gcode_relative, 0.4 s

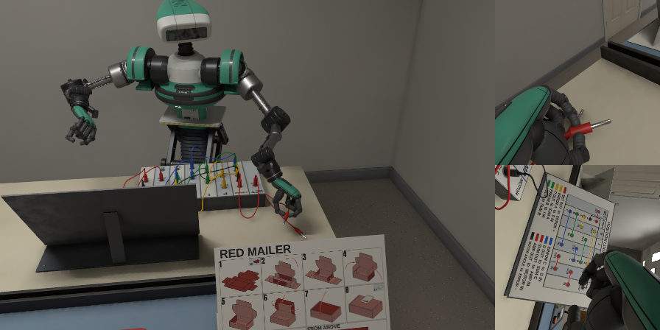R 591 -259 271, 76 -26 -60, 34 94 2, 18, tips 17 24 106, 17 70 108, 6 43 74, -10 40 66, -22 39 60. L 639 486 69, 37 -3 -93, -10 -100 0, 2, tips 18 -34 107, 19 -57 109, 7 -46 62, -10 -43 55, -22 -42 50. Base. Camera 1843 513 924, -87 -12 -48, -14 99 0

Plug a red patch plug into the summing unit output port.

T1 G91 G1 X0.0 Y0.0 Z0.0 A0.0 B0.0 C0.0 S17.7
T2 G91 G1 X-11.0 Y-4.2 Z66.7 A0.9 B8.9 C-13.3 S0.0
T2 M100 (thumb) 0.0 -0.9 -0.9
T2 M100 (index) 0.9 0.2 -1.0
T2 M100 (middle) 0.0 0.0 1.1
T2 M100 (little) -0.3 0.0 1.0
